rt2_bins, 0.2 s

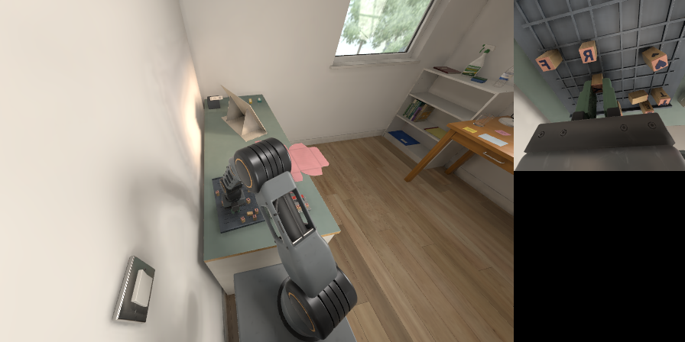R 470 164 36, 0 0 -100, 9 -100 0, 14. Base. Head -11 46. Camera 19 150 746, 68 -14 -72, -20 -98 0

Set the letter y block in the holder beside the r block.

0 128 128 133 128 128 128 231 128 128 128 128 128
